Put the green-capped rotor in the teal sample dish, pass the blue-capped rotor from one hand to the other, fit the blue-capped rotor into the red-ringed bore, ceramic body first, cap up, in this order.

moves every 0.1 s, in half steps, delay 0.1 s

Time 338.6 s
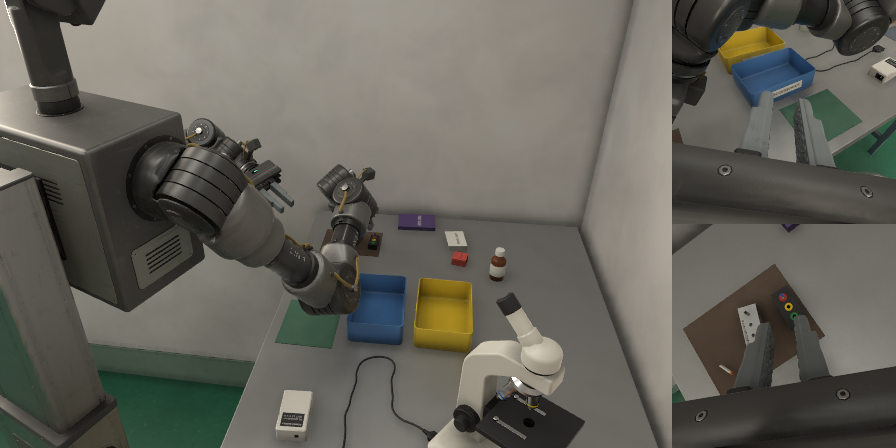C531 R512688568533580550584500446020e489665470 L465657539569533436429516432020e358647571

hold
hold
hold
hold
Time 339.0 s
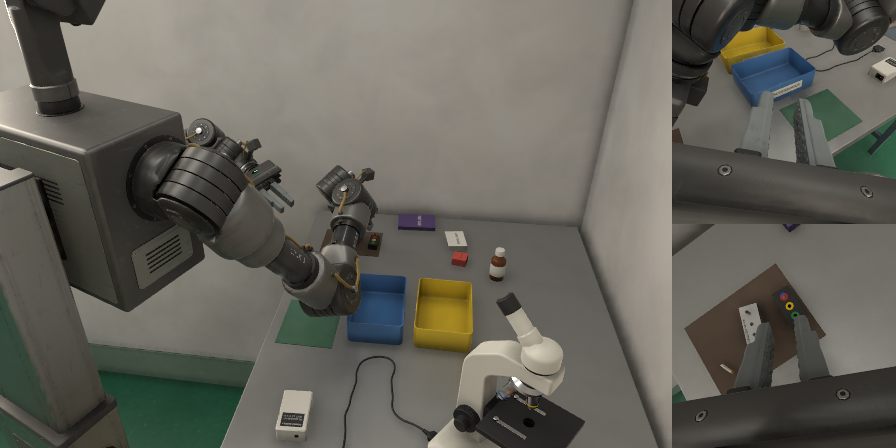C531 R512688568533580551584500446020e490665470 L465657539569533436429516432020e358647571

hold
hold
R500500500
hold
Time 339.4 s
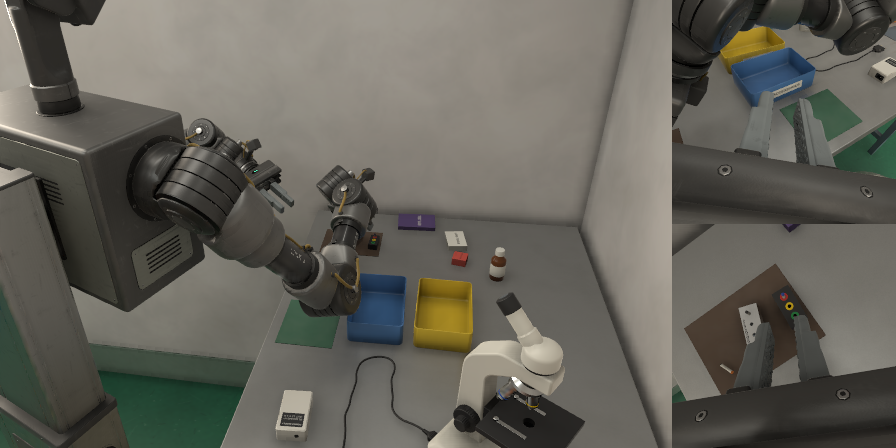C531 R512688568533580551584500446020e490665470 L465657539569533436429516432020e358647571

hold
hold
hold
hold
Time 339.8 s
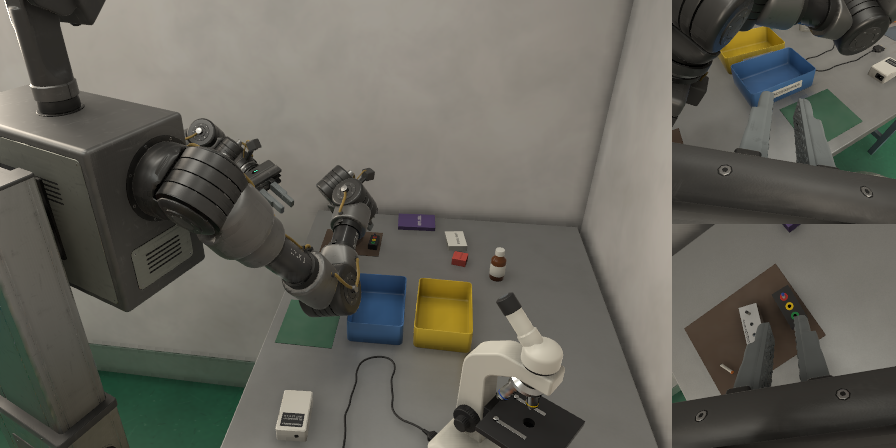C531 R512688568533580551584500446020e490665470 L465657539569533436429516432020e358647571

done
